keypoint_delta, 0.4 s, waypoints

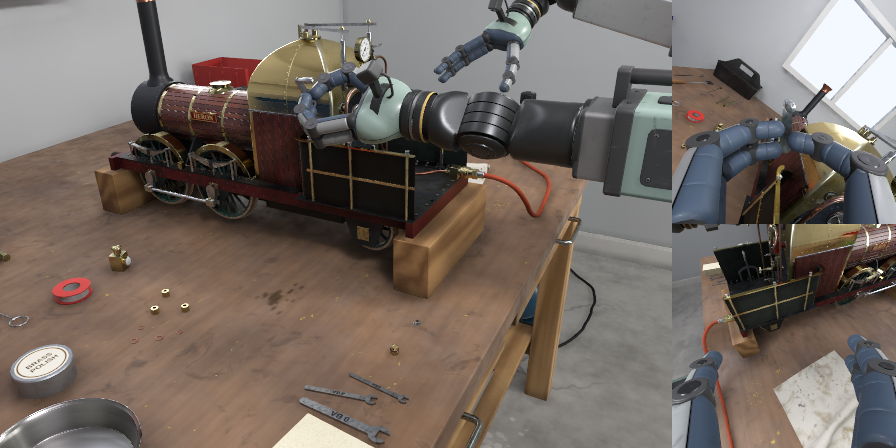R 244 231 1073, -64 59 -48, -61 -2 79, 126, tips 0 -75 146, 12 74 147, -12 74 147. L -48 181 750, -86 -4 50, 43 -58 69, 3, tips 0 12 129, 12 -8 130, -12 -9 131. Camera 463, -2 44 90, 100 4 0

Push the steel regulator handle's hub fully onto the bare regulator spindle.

L581504562482456449488447451t500489493i500505498m500511494
